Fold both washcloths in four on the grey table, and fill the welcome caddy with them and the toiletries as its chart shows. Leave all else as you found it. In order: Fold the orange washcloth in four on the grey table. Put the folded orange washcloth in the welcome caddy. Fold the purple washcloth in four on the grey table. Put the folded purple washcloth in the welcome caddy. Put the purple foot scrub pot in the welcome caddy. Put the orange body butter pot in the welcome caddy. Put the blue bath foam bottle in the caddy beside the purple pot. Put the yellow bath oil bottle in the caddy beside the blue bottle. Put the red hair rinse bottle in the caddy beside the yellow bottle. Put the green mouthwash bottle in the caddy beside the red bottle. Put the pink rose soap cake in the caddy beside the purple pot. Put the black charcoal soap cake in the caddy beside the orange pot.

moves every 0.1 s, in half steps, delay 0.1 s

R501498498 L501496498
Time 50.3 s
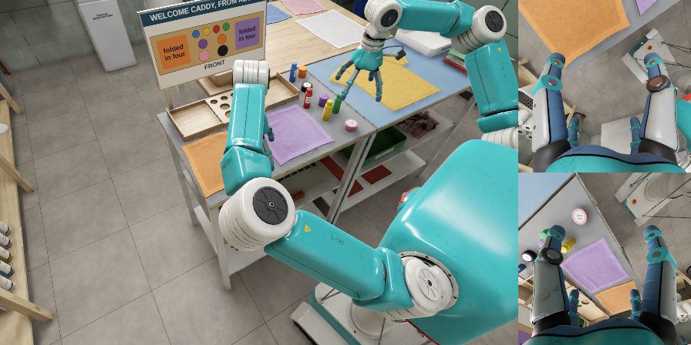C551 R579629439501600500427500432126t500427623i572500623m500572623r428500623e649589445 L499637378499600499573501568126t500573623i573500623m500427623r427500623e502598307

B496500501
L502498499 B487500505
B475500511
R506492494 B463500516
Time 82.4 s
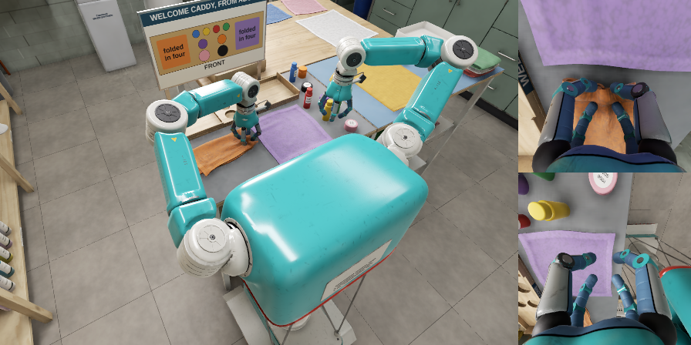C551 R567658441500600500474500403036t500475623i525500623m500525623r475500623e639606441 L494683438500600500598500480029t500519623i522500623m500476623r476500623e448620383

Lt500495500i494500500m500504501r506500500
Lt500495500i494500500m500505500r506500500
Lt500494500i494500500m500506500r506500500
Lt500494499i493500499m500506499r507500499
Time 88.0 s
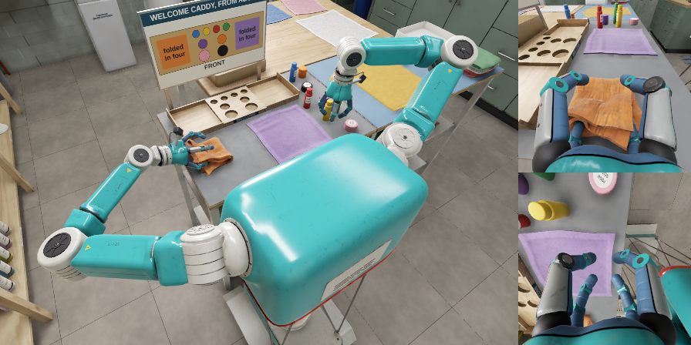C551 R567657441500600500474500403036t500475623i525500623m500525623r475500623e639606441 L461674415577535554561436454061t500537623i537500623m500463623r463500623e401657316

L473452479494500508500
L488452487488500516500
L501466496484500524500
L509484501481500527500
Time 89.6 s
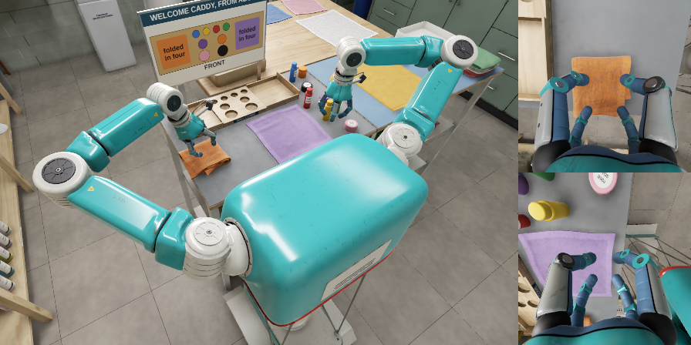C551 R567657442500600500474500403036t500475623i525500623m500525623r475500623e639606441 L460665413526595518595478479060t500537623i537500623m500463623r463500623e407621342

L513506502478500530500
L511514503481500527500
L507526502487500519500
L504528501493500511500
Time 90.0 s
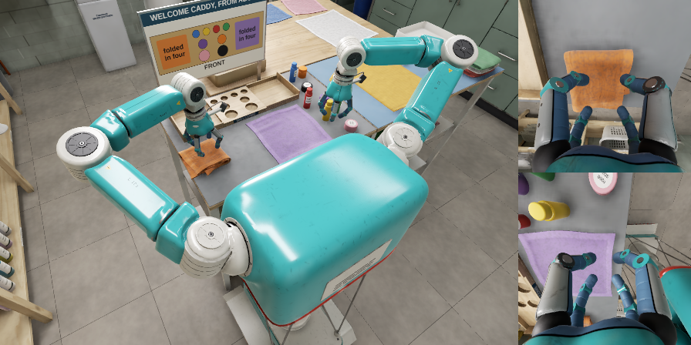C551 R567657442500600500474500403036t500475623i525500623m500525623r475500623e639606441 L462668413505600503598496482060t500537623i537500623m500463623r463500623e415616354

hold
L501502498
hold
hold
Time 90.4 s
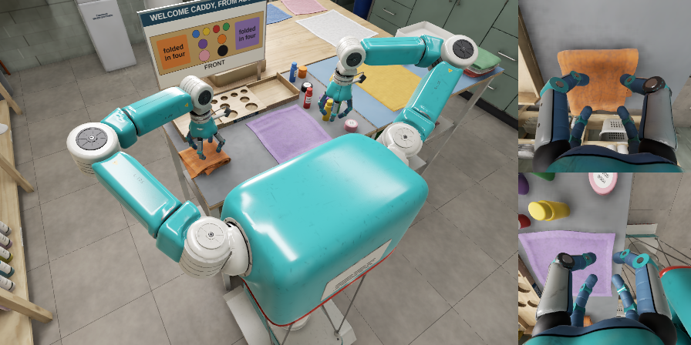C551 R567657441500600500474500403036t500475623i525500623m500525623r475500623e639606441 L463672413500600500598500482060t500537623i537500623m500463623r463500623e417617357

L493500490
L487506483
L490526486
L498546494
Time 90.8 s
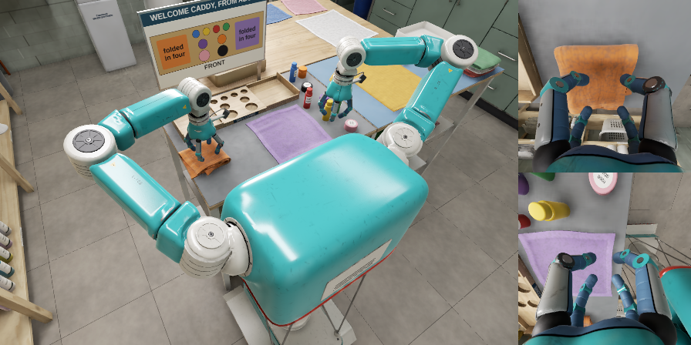C551 R567657441500600500474500403036t500475623i525500623m500525623r475500623e639606441 L461672412500600500598500482060t500537623i537500623m500463623r463500623e415617356

L502544499
L499528498
L499512498
hold
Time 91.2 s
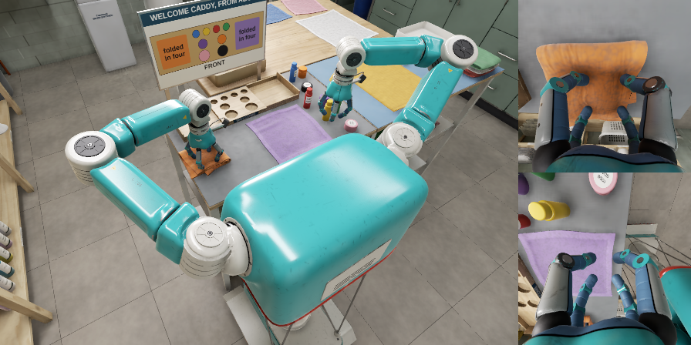C551 R567657441500600500474500403036t500475623i525500623m500525623r475500623e639606441 L461681411500600500598500482060t500537623i537500623m500464623r463500623e414622356

hold
Lm500499501
Lt500496501i496500501m500503501r504500501
L501500498t500495500m500504500r505500500
Lt500495500i495500500m500505500r505500500
Lt500494500i494500500m500505500r505500500
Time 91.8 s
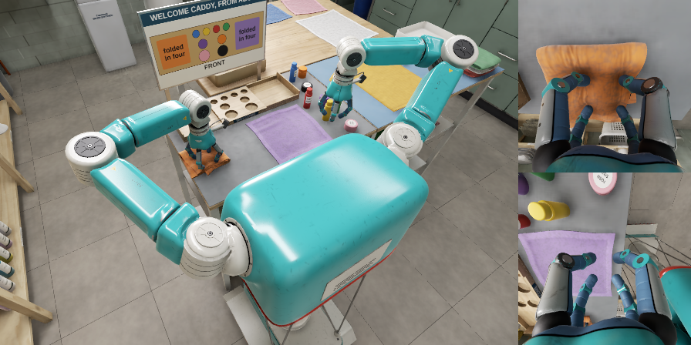C551 R567657441500600500474500403036t500475623i525500623m500525623r475500623e639606441 L461681411500600500598500482055t500534623i535500623m500465623r466500623e414622356

L499502498i494500500m500505500r505500500
Lt500495500i494500500m500505500r505500500
Lt500494500i494500500m500505500r505500500
Lt500494500i494500500m500505500r506500500
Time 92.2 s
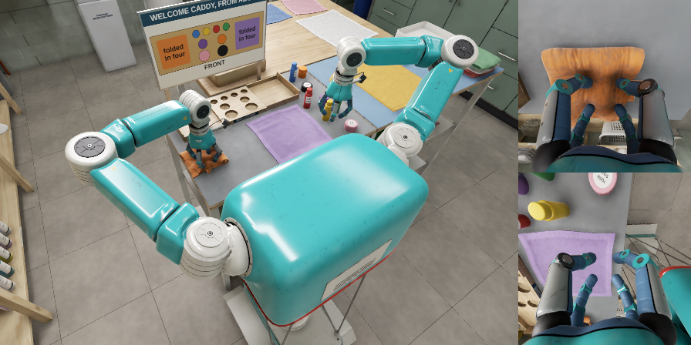C551 R567657441500600500474500403036t500475623i525500623m500525623r475500623e639606441 L461681411500600500598500482047t500530624i531500624m500469623r469500623e414622356

Lt500494500i493500500m500505500r506500500
Lt500493499i493500499m500506499r506500499
Lt500493499i492500499m500506500r507500499
Lt500493499i492500499m500506500r507500499
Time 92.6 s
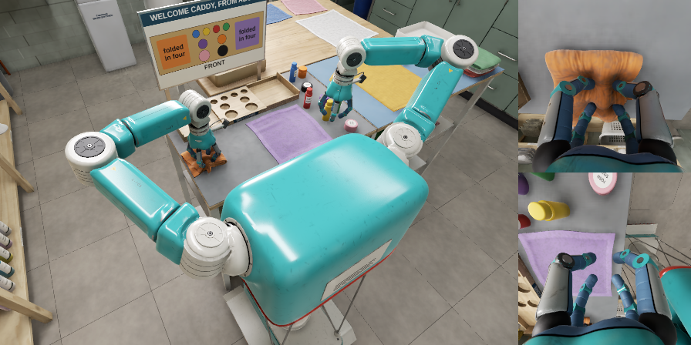C551 R567657441500600500474500403036t500475623i525500623m500525623r475500623e639606441 L461681411500600500598500482037t500523624i527500624m500473623r473500624e414622356

Lt500494500m500506500
Lt500494499i497500499m500507499r507500499
Lt500498499m500508499r502500499
Lm500508499
Lt500494497i492500497m500507497r507500497
Lt500489496i485500495m500513494r514500495
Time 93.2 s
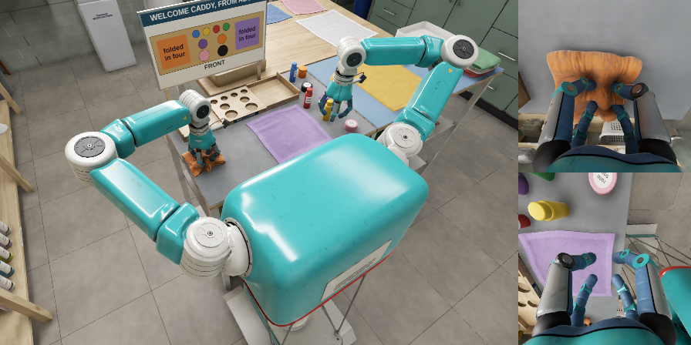C551 R567657441500600500474500403036t500475623i525500623m500525623r475500623e639606441 L461681411500600500598500482029t500520624i525500624m500477625r475500624e414622356

L501502498t500485494i480500492m500518491r520500492
L501488498t500486494i481500491m500518491r520500492
L500474500m500516492
L500464500
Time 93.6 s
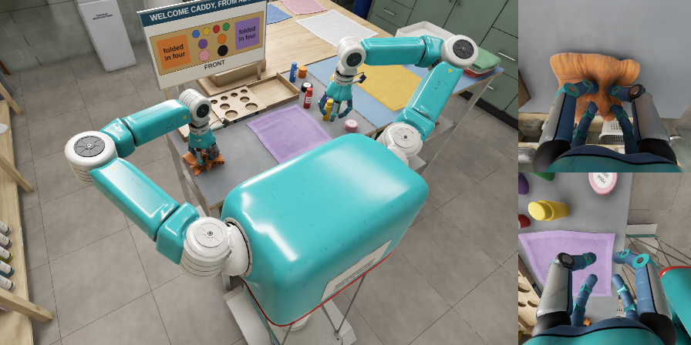C551 R567657441500600500474500403036t500475623i525500623m500525623r475500623e639606441 L461680411500600500598500482020t500515623i520500623m500481623r479500623e414621356

L502464499
L502474499i484500493
hold
L499496498
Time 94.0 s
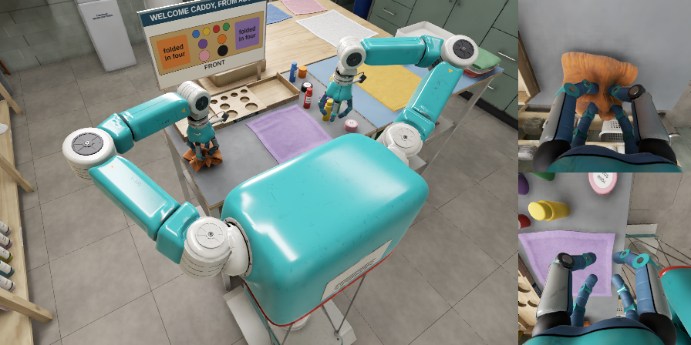C551 R567657441500600500474500403036t500475623i525500623m500525623r475500623e639606441 L461674411500600500598500482019t500515623i519500622m500482622r479500623e415619355

L499498498
Lm500515493
hold
hold
L499498498
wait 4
L501472502
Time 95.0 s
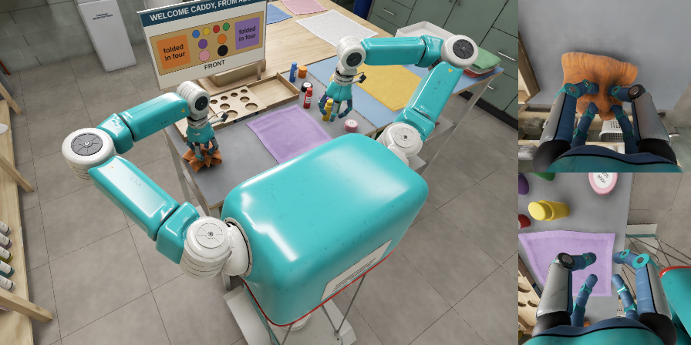C551 R567657441500600500474500403036t500475623i525500623m500525623r475500623e639606441 L460674411500600500598500482019t500515623i519500623m500482622r479500623e415619355

L498444507
L492424528502500501500
L482422551505502503500e526464517
L475444577507504502500
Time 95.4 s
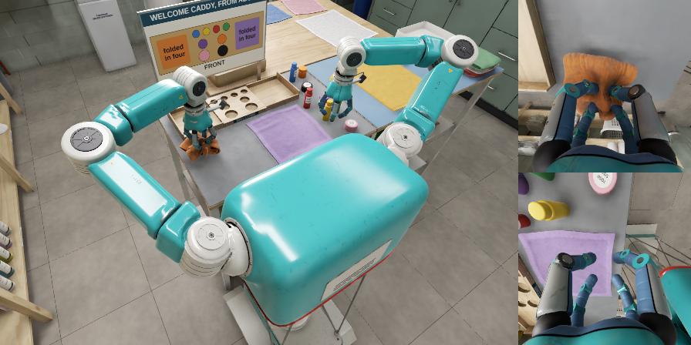C551 R567657441500600500474500403036t500475623i525500623m500525623r475500623e639606441 L459665414500600500598500482019t500515623i519500623m500482622r479500623e416615356

L470472595507504502500
L466492602507504502500
L467498604509504501500
L466504602509504503500
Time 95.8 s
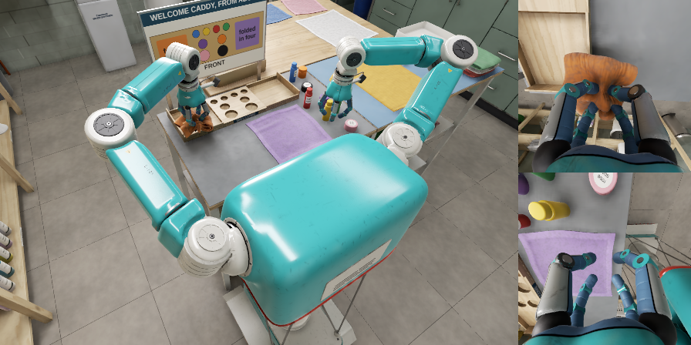C551 R567657441500600500474500403036t500475623i525500623m500525623r475500623e639606441 L453657433499600504598502479019t500514623i519500623m500482622r479500623e425613365

L468512595509504503500
L482536566
L495558537
L501560525502500501500
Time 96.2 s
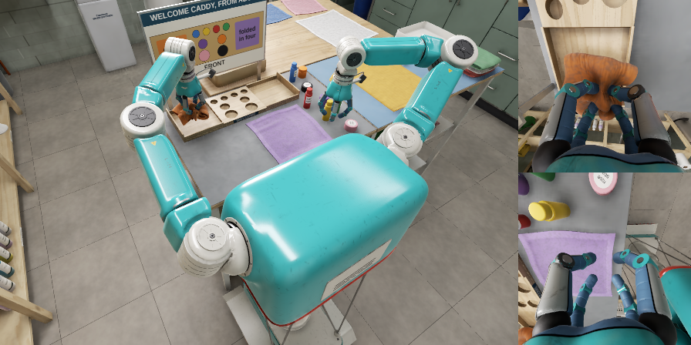C551 R567657442500600500474500403036t500475623i525500623m500525623r475500623e639606441 L447663453498600509597504477019t500514623i519500623m500482622r479500623e437618376

L503548524
L506540525
L505536522
L502522514
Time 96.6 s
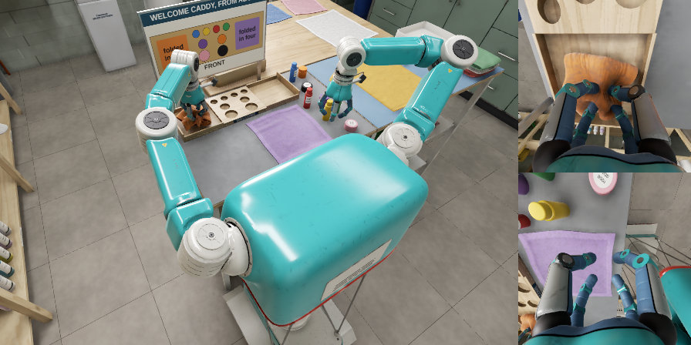C551 R567657441500600500474500403036t500475623i525500623m500525623r475500623e639606441 L448674459498600510597504477019t500514623i519500623m500482622r479500623e442625381

hold
hold
L501496498
hold
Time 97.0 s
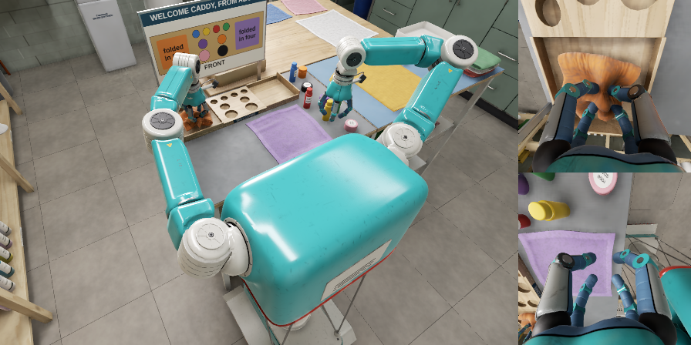C551 R567657441500600500474500403036t500475623i525500623m500525623r475500623e639606441 L448676460498599510597504477019t500514623i519500623m500482622r479500623e445627382

Lt500490495m500514493
R502498499 Lt500496497i491500496m500508496r510500496
R505498503 L500496500t500509500i504500499m500495499r498500499
R507500504 Lt500517501i512500501m500486501r489500501
R507502504 Lt500517501i513500501m500486501r488500501
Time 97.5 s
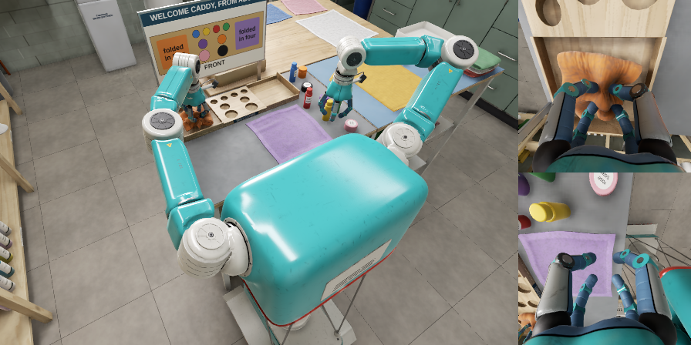C551 R568658442500600500474500403036t500475623i525500623m500525623r475500623e640606441 L448676460498599510597504477027t500520623i522500623m500479622r477500623e445627382

R506504500500498500500 Lt500512500i511500500m500488501r490500500
R504506501 L501498498t500504500i505500500m500495500r495500500
R502510499 Li501500500m500499500r499500500
R501510498 L501494498t500499500
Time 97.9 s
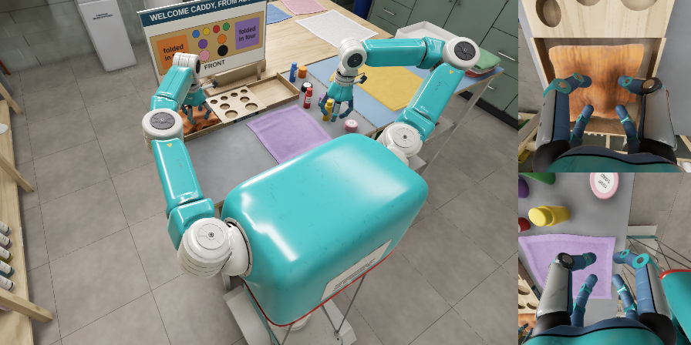C551 R569659443500600500475500403036t500475623i525500623m500525623r475500623e641607440 L448676460498599510597504477054t500534623i533500623m500466623r466500623e445627382

R501510498 L507472496r501500500
R502512499 L520452490
R502512499 L550458472498500499500
R499510498 L580476455
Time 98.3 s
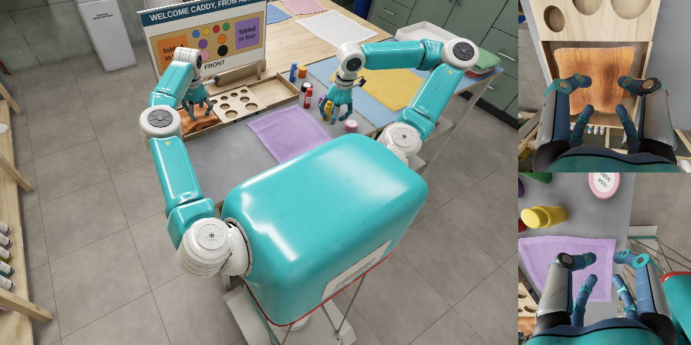C551 R569662443500600500475500403036t500475623i525500623m500525623r475500623e641608440 L451670459498599510597505477052t500533623i533500623m500467623r467500623e445624382

R499510498 L596488446496500499500
R501512498 L600492442496500499500
R502512499 L600496444496502499500
R501512498 L598496445495502497500
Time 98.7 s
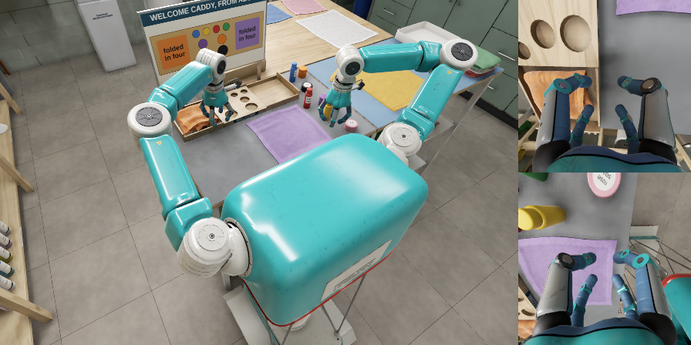C551 R569665443500600500475500403036t500475623i525500623m500525623r475500623e641609441 L471668447498600507597504477052t500533623i533500623m500467623r467500623e440620379

R499512498 L598496445
R499510498 L598496445496500499500e523480506
R501510498 L598496445496500499500
R502512499 L598496445495502497500
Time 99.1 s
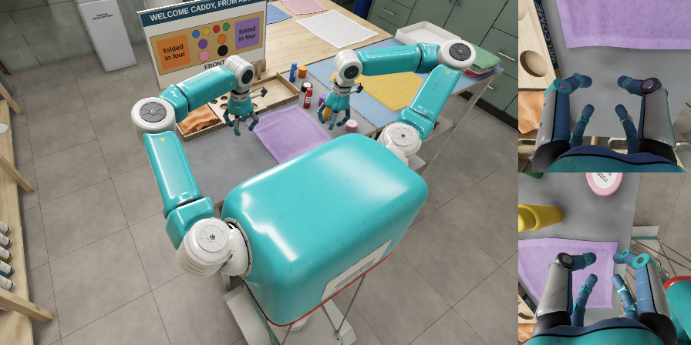C551 R568668443500600500475500403036t500475623i525500623m500525623r475500623e641609441 L492668436498600505597503476052t500533623i533500623m500467623r467500623e443616379

R502512499 L598498445
R499508498 L598498445496500499500
R501506498 L596496446496500499500
R502506499 L592498447496500499500
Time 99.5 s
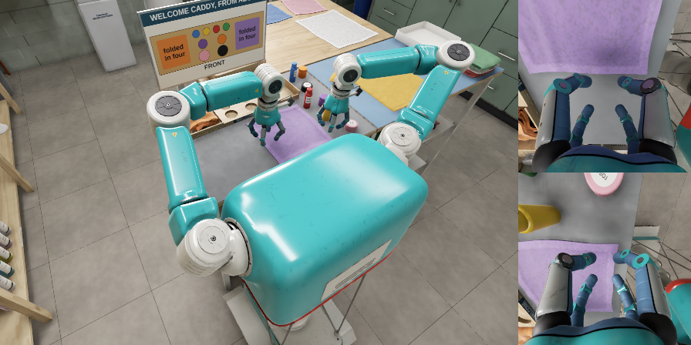C551 R569671443500600500475500403036t500475623i525500623m500525623r475500623e640610442 L513668424499600502597501475052t500533623i533500623m500467623r467500623e452614382

R500506500 L571510459
R499504498 L548520473498502499500
L523516487
hold
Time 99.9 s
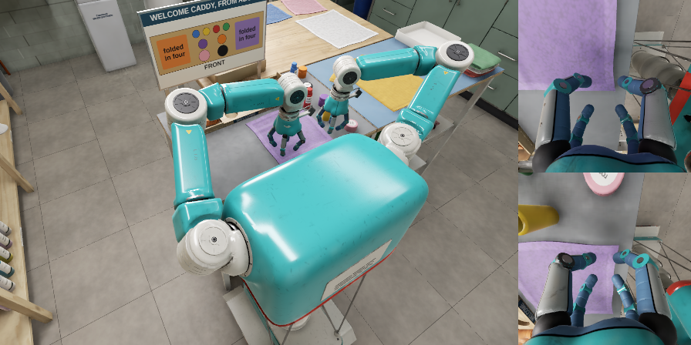C551 R569672443500600500475500403036t500475623i525500623m500525623r475500623e640611442 L526671416500600500597500474052t500533623i533500623m500467623r467500623e461614385

hold
hold
R493504496500502500500 L498506501t500495500i495500500m500505500r505500500
R485512492 L496516501500502500500
R488528493500502500500 L498530499t500495500i495500500m500505500r505500500
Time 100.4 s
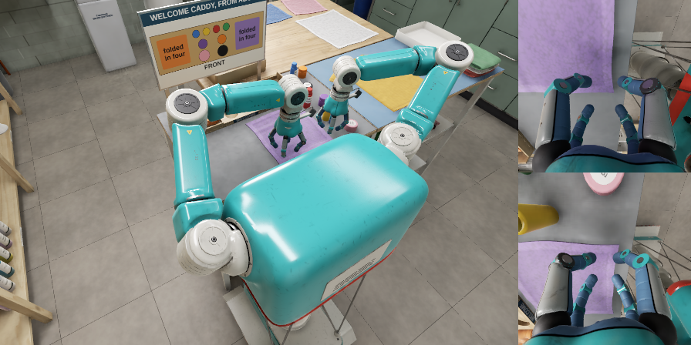C551 R568672443500600500475500403036t500475623i525500623m500525623r475500623e640611443 L527672416500600500597500474052t500533623i533500623m500467623r467500623e461615385

R497540497 L499538498t500495500i495500500m500505500r505500500
R501542498 L502538499t500496499i494500499m500505499r506500499
R499534498 L499532498t500498500i498500500m500503500r503500500
R499524498e493500504 L499522498t500496499i494500498m500505498r506500498
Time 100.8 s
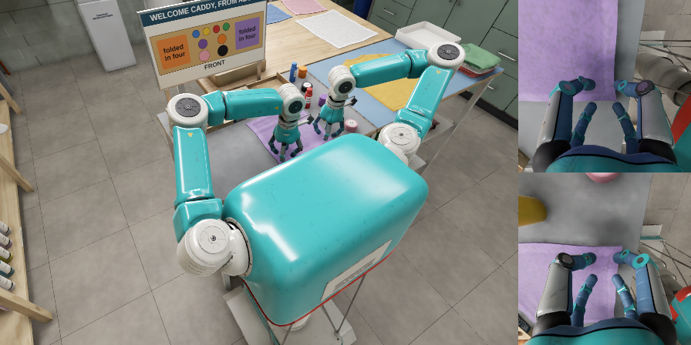C551 R567681442500600500474500404036t500475623i525500623m500525623r475500623e637613445 L526680417500600500596500474037t500525623i525500623m500474623r474500623e461619386

R502516499e494498502 L501514498t500500501i501500500m500500501r499500500
Re498500501 L501506498t500501500i501500500r499500500
R502502499 L502502499i502500501m500498501
Lt500501500r498500501
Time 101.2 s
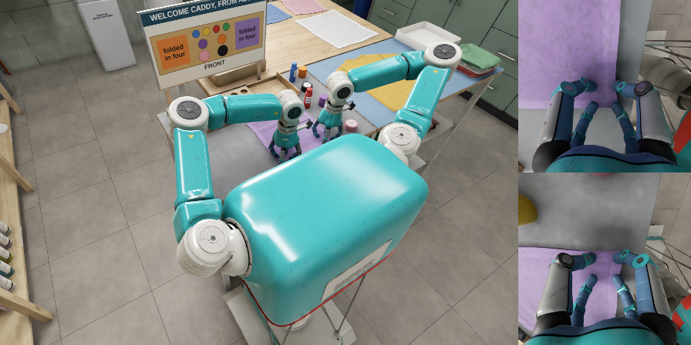C551 R566684442500600500474500404036t500475623i525500623m500525623r475500623e636613446 L526684416500600500596500474034t500524623i523500622m500477623r477500622e461621387

Li502500501
Rt500504500i496500500m500496500r504500500 Lt500497501i497500501m500503501r502500501
Rt500505500i495500500m500495500r505500500 Lt500495500i496500500r504500500
R502500499t500505500i495500500m500495500r505500500 L500502500t500495500i495500500m500504500r504500500
Rt500505500i495500500m500495500r506500500 Lt500494500i494500500m500505500r505500500
R501502498t500505500i495500500m500495500r506500500 Lt500495500m500505500r504500500
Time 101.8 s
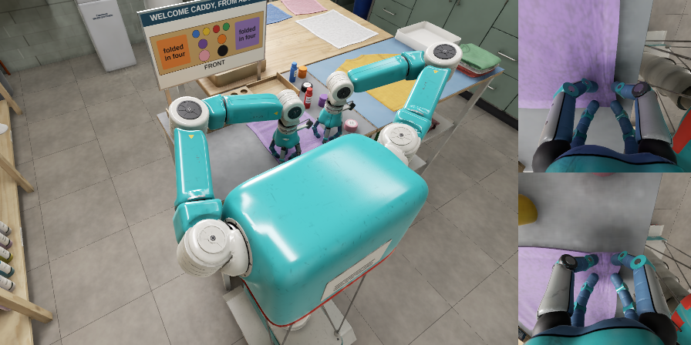C551 R566684442500600500474500404028t500480623i520500623m500521623r478500623e636613446 L526684417500600500596500474028t500521623i521500623m500480623r479500623e461621387

R499502498t500505500i495500500m500495500r506500500 L501502498t500494499i494500499m500504500r505500500
Rt500505500i495500500m500494500r506500499 Lt500494499i493500499m500505500r505500500
Rt500505500i495500500m500494500r507500499 L502504499t500495500m500505500r505500500
R502502499t500505500i495500500m500494499r507500499 Lt500496500i494500499m500505500r505500500
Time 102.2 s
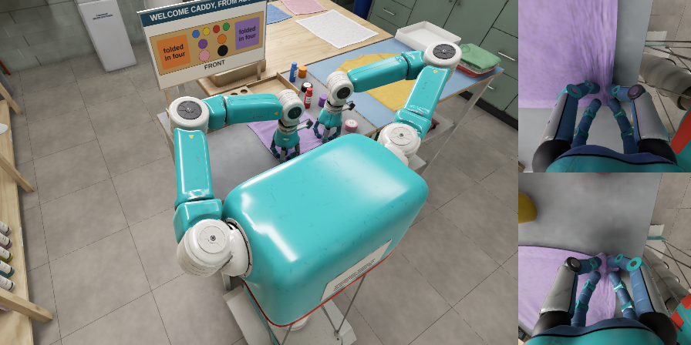C551 R566684441500600500474500404019t500485623i516500623m500517623r483500624e636613446 L526684417500600500596500474018t500515623i518500624m500484623r483500623e461621387

Rt500505499i495500500m500493499 L502502499t500495500i494500500m500505500r506500500
R502502499t500506499i495500500m500493499r507500499 Lt500494500i494500500m500505500r506500500
Rt500501499i495500500r507500499 L502504499t500494499i493500499m500506499r507500499
R501504498t500501499i499500500m500497499r508500499 Lt500498499i491500499m500502499r508500499
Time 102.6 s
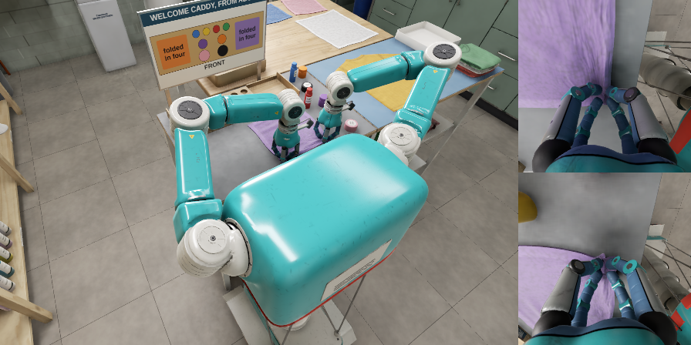C551 R566684441500600500474500404012t500488624i511500623m500513624r486500624e636613446 L526683417500600500596500474011t500511624i514500624m500487624r487500624e461621387

Rt500510495i488500494m500486493r514500493 Li496500498r509500498
Rt500523486i472500479m500470478r530500477 Lt500491495i487500493m500512494r513500493
R502504499t500532475i461500461m500459460r541500459 L502506499t500478486i469500478m500530480r529500478
R502500499t500533471i459500455m500458455r541500454 L502504499t500469475i458500460m500541462r540500459
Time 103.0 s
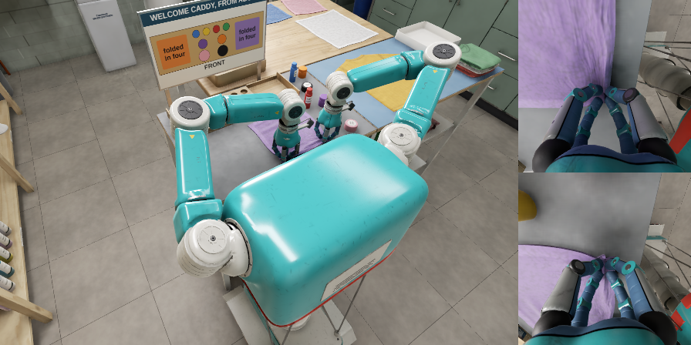C551 R565684441499600501474500404008t500489623i509500623m500511624r490500624e636613446 L527683417500600500596500474009t500510624i512500625m500488624r491500625e461621387

R502488499t500532472i460500456m500459456r541500455 L500490500t500467471i456500453m500542456r541500453
R502474499i460500457m500459457r540500456 L498476499m500541457r540500454
R502464499t500531473 L498466499i458500454r540500455
R502464499 L499464498
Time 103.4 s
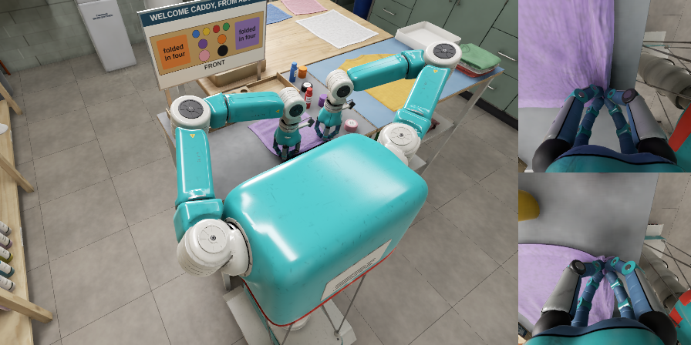C551 R566682441500600500474500404006t500491623i509500622m500510623r491500623e636613446 L527681417500600500596500474003t500508623i510500624m500491623r493500623e462620387

R502476499 L500476500
hold
hold
hold
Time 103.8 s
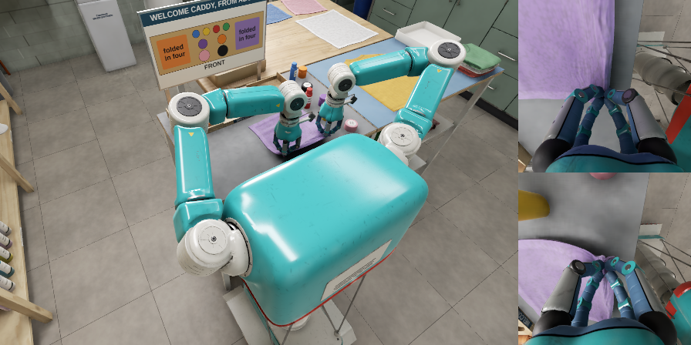C551 R565677441500600500474500404006t500491623i509500622m500510623r491500623e636611445 L527677417500600500596500474003t500507623i510500624m500491623r493500623e462618386

R490476488500504500500 L490476488500496500500
R477452478500508500500 L476450476500490500500
R465428467500512500500 L463426467500484500500
R456416459500514500500 L457414461500480500500
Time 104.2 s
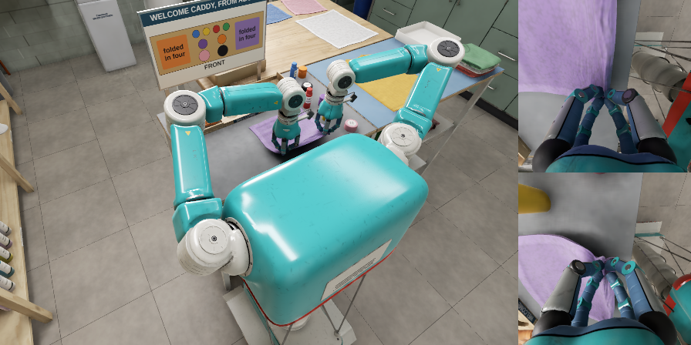C551 R564674440500600500472500404005t500491623i509500622m500510623r491500623e634609446 L526674416500600500597500476003t500507623i510500624m500491623r493500623e459615385

R452410454500514500500 L453410456500478500500
R447412451500514500500e435450505 L447412451501480502500t500469472m500540458
R444418446500514500500e429446501 L442418449498480501500
R441422443499514498500e422446497 L439422445498480501500
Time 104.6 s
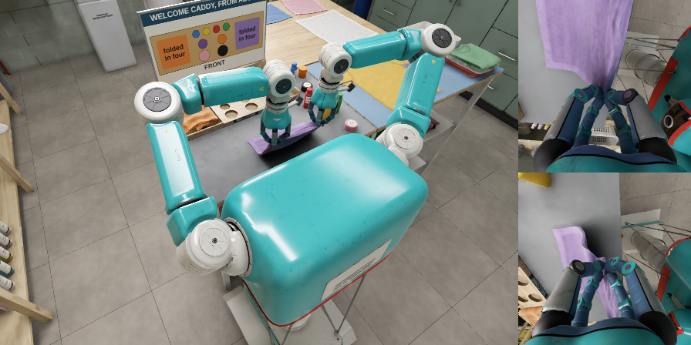C551 R554657431500600500462500407005t500491623i509500622m500510623r491500623e623600448 L516656407501600500600500490003t500507623i510500624m500491622r493500623e448604377

R436426442498514499500e420448491 L437426444498480501500e446456439
R436428442498514501500e420450485 L436426442500482500500
R436428442500514500500e422450476 L438426441500482500500
R436432442500514500500e422452470 L437430444499482502500
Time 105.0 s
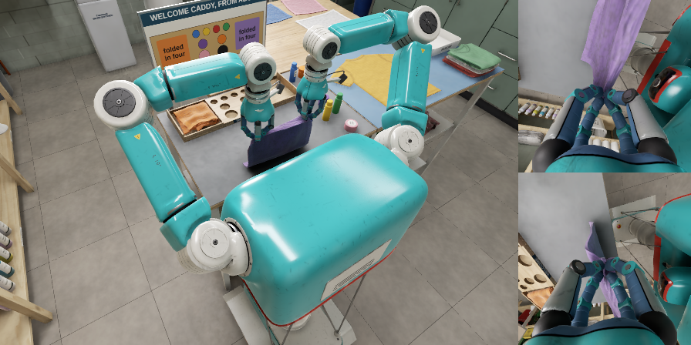C551 R539639418500600500452500413005t500491622i509500622m500510623r491500623e606589446 L501638394501600500600499506003t500507623i510500624m500491622r493500623e436595364

R432442450500514500500e424460469 L431442452499482502500
R433460466501512502500e429472474 L431462467498482501500
R444506500e450498494 L446508500
R458546534500502500500e469522516 L461548535500496500500
